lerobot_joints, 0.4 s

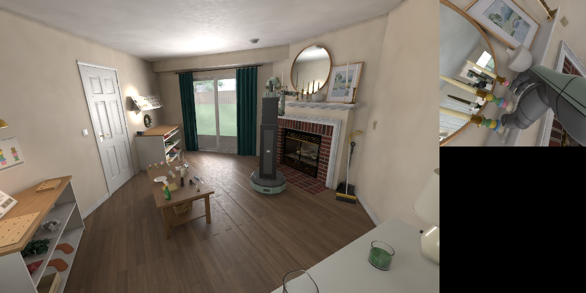R joints 27 59 122 -29 -102 96, 613 -375 773, 94 -33 -10, -34 -92 -21, 64, tips 19 15 148, 31 98 150, 8 97 150, -14 48 80. Torso joints 685. Base. Camera -2913 -109 853, 91 29 -29, 29 -95 -4
{"j1.pos": 26.9, "j2.pos": 58.6, "j3.pos": 122.1, "j4.pos": -29.5, "j5.pos": -102.3, "j6.pos": 95.9, "grip.pos": 55, "thumb_x.pos": 19.2, "thumb_y.pos": 14.6, "thumb_z.pos": 148.5, "index_x.pos": 30.8, "index_y.pos": 97.6, "index_z.pos": 149.8, "middle_x.pos": 8.0, "middle_y.pos": 97.3, "middle_z.pos": 149.7, "ring_x.pos": -13.6, "ring_y.pos": 48.5, "ring_z.pos": 79.7, "t1.pos": 684.6, "forward.pos": 0.0, "left.pos": 0.0, "turn_left.pos": 0.0}

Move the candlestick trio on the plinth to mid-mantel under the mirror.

{"j1.pos": 26.9, "j2.pos": 58.3, "j3.pos": 121.7, "j4.pos": -29.3, "j5.pos": -101.8, "j6.pos": 96.2, "grip.pos": 56, "thumb_x.pos": 19.4, "thumb_y.pos": 14.9, "thumb_z.pos": 148.2, "index_x.pos": 30.8, "index_y.pos": 98.4, "index_z.pos": 150.5, "middle_x.pos": 8.1, "middle_y.pos": 96.8, "middle_z.pos": 149.3, "ring_x.pos": -13.7, "ring_y.pos": 48.5, "ring_z.pos": 79.6, "t1.pos": 684.6, "forward.pos": 0.2, "left.pos": 0.0, "turn_left.pos": 0.0}
